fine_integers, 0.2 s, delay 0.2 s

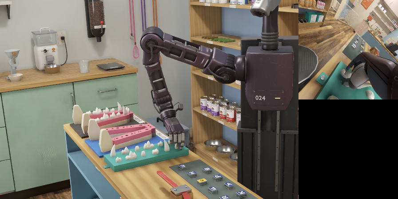R 144 -350 38, 0 1 -100, 77 64 1, 15, tips 12 20 104, 13 58 105, 5 37 63, -9 34 56, -18 33 50. Base. Camera 1787 19 712, -92 -27 -27, -27 96 -5
14392,-35045,3782,-13314,-28440,-106,1487,1210,1984,10388,1267,5807,10488,517,3655,6281,-850,3392,5598,-1756,3305,5042,0,0,0

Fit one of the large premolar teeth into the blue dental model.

14278,-35196,3907,-13307,-28423,-87,1532,1313,1987,10489,1253,5888,10510,512,3654,6289,-854,3389,5596,-1726,3309,5057,-14,9,-2
